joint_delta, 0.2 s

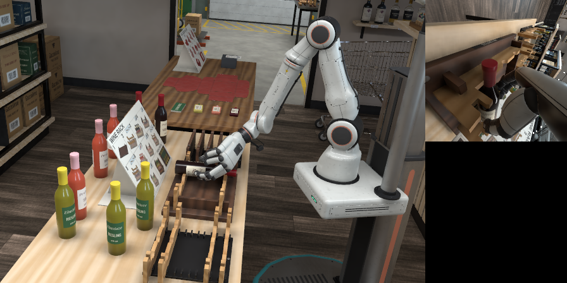R joints 36 15 144 98 54 102, 541 -168 87, 79 -39 -47, 28 91 -30, 67, tips 22 22 177, 34 110 178, 9 111 178, -14 58 90, -31 57 83. Torso joints 478. Base. Camera 849 1362 897, -20 -89 -41, -98 19 6

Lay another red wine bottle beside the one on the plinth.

R488452504476476559509t500496500i500505500m500505499r500500503l501499501 B500500500
